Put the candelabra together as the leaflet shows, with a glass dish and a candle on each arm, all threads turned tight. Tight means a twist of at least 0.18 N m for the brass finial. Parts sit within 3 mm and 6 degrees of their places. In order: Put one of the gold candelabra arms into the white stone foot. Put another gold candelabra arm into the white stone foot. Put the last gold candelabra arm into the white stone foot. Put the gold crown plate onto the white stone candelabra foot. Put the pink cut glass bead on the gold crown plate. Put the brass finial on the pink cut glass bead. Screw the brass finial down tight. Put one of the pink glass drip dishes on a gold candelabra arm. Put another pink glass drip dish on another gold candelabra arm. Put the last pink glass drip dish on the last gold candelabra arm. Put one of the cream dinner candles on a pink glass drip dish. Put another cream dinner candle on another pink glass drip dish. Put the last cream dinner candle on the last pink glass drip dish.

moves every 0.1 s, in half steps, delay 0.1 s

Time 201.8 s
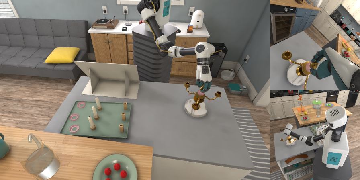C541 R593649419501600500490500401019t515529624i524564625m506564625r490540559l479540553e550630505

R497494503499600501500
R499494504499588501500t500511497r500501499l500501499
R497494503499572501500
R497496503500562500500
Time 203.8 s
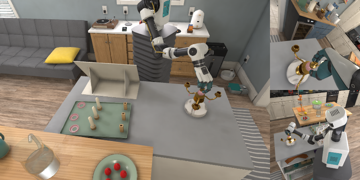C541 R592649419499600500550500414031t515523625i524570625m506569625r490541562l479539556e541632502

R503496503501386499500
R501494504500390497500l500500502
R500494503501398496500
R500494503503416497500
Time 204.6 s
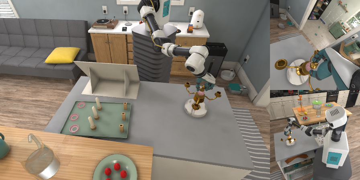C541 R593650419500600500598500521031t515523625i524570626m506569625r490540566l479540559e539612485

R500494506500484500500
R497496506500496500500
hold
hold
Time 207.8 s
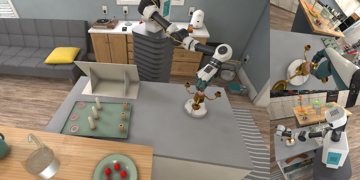C541 R593650419500600501418500443020t516529624i524564625m507564625r490542556l478542551e568606500

R499494504499428499500t499497500i500503500m500503500r500499500
R499496504499416499500t499496500i500504500m500505500
R499498504500404500500i500504500
R500498503500392500500i500502500m500503500r500500502l500499501
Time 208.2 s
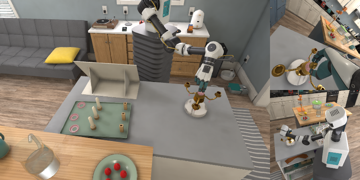C541 R593649419500600500456500410027t516525625i524568625m507568625r490542556l478542551e560622505

R500496503500388500500r500499504
R500496503499386499500m500501500l500499504
R500496503499384499500i500501500r500499506l501498506
R500496503500386500500
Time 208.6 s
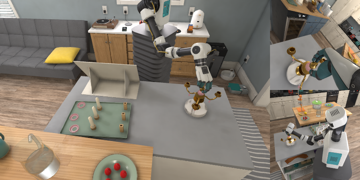C541 R593649419499600500523500403030t515524625i524569625m507569625r490541559l478541552e545632504

R500496503501386499500r500500504l500500503
R500498503501386499500l500500502
R500496503501390499500r500500502
R500494503503398497500
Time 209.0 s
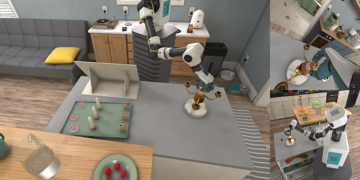C541 R593650419499600499590500457031t515524625i524570625m507570625r490540564l478540558e533628495

R501494504503414497500l501500501
R500496503501434499500
R500496506500444500500
R499494504500446500500
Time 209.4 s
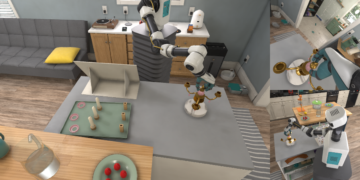C541 R593650419500600500599500511031t515524625i524570625m507570625r490540566l479540559e537615486

R500494506501462499500l500499500
hold
hold
R497496506499500501500
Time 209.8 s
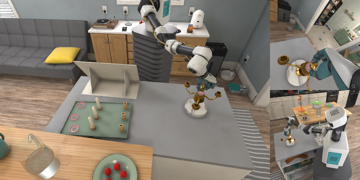C541 R593650419501600500595499532031t515524625i524570625m507570625r490540566l479539559e543604483

hold
hold
R500496503500508500500t500506500i500492501m500495500
R500496503500516500500i500490501
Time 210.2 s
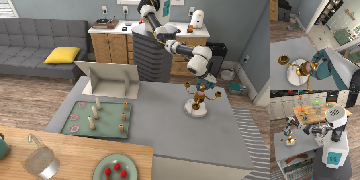C541 R593650419500600500595500532030t515524625i524570625m507570625r490540566l479539559e543604483

R499496504500536500500t500506500i500495500m500495500
R499496504500554500500t500501500i499498499m500495500
R497496506499566499500t500504499i499495499m500499500
R499496504499580499500t501508497i499492498m499497498r500500499l500501499
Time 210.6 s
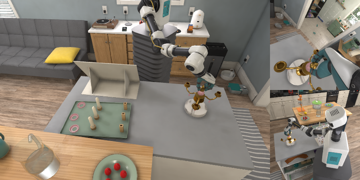C541 R593650419500600500599500510021t515528625i524564626m507565626r490540566l479539559e538614486

R499496504500592500500t502512496i499490497m499495497r500500497l501500497
R500496503500600500500t502512497i498490497m499493497
R500496503500602500500m500494498r500500497l501500497
R500496503500604500500r500500497l500500497
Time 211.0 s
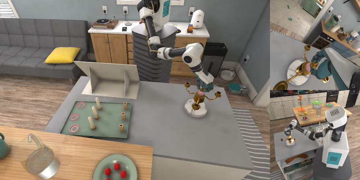C541 R593650419500600500583500444019t515530624i525563626m506564625r491540563l479539557e532627494

R500496503500604500500
R499496504499604501500r500500497l500500498
R497496503500604503500r500500497l500501498
R497496503500604503500
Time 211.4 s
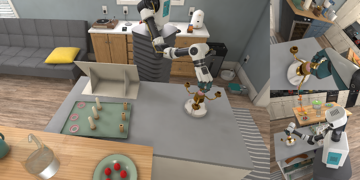C541 R593650419501600500525500403019t515530624i525563626m506564625r491540560l479539554e542632503

R497496503500602503500
R499496504499602501500t501508498i498492498m500497499r499501498l500501499
R499494504499602501500
R499494504500588503500l500501499
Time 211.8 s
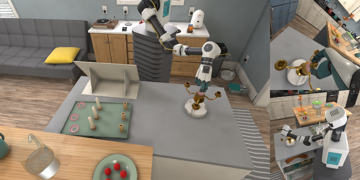C541 R593650419501600500456500410019t515529625i525563626m506564625r490540557l479540552e557626505

R499494504500572503500t501510498r500502499l500501499
R499496504500564500500t501511497m500496498
R497494506500548500500t501513496i498491497
R497494506500526500500
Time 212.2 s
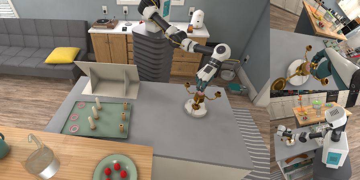C541 R593650419500600500420500439019t515529625i524563626m506564625r490542556l478542551e567610501

Rt501511497i498492498
Rt502512497i498491498
hold
R499496504500496500500t501509498i499493498m500497499
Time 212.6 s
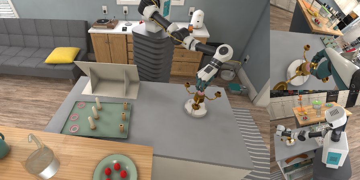C541 R593650419500600500414500449019t516529624i524563626m506564625r490542556l478542551e569605499

R499496504500484500500t500503499i500498499m500499500
R499496504500466500500t499499500i500501500m500501500
R499496504499444499500t499497500i500503500m500503500
R499496504499428499500t499495500i499505500m500506500
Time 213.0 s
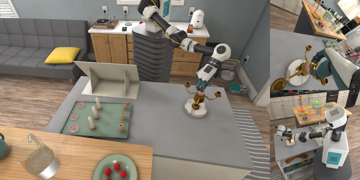C541 R593650419499600500423500436022t516527625i525564627m506564625r490542556l478542551e567610501

R499498504500416500500t499495500i499508499m500507500r500500503l501498502
R500498503500404500500t499498500i499505499m500503500r500499504l501498505
R500496503500394500500i500502499r500500505l500499504
R499496501500388500500t500501500r500500504l500499503
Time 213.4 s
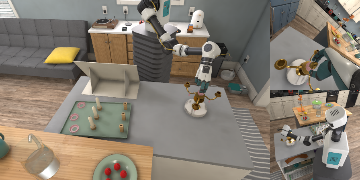C541 R593650419500600500474500404033t515523625i523571626m506570625r490542559l479540554e557626506

R499496501500386500500r500500503l500500502
R500496503500384497500
R500494503500384497500r500500502l500500502
R500494503501384499500
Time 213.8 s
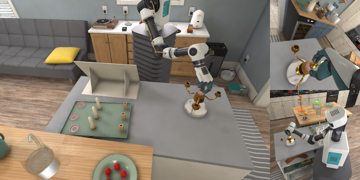C541 R593650419499600500551500414031t515524625i524570625m506570625r490542563l478540557e541632502

R500496503501386499500r500500502l500500502
R500496503501390499500r500499501
R500494503501398499500
R501494504503416497500r500499501l501500501
